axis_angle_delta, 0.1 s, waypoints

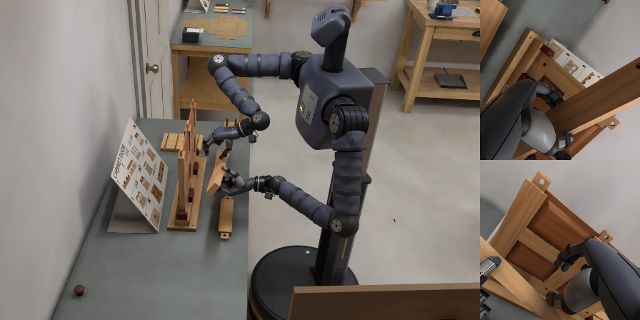R 451 -57 245, 33 -9 -94, 91 -25 34, 41, tips 15 19 124, 24 75 126, 7 75 125, -10 40 66, -21 39 59. L 455 49 221, 73 -39 56, -61 0 80, 42, tips 13 -18 124, 24 -74 125, 7 -75 125, -10 -43 56, -22 -42 51. Base. Camera 759 1440 1268, -22 -80 -56, -97 23 5

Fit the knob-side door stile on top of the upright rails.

right position: 0.0 0.0 0.0; gripper: 4.1; thumb: 0.0 0.0 0.0; ring: 0.0 0.0 0.0; little: 0.0 0.0 0.0
left position: 1.5 -3.4 -2.0; rotation: -0.40 0.88 0.25 13.1; gripper: 2.8; thumb: 0.7 -4.5 -1.7; index: -0.2 2.3 -0.7; middle: -0.1 2.3 -0.8; ring: 0.0 0.1 0.0; little: 0.0 0.0 0.0
base: 0.0 0.0 0.0
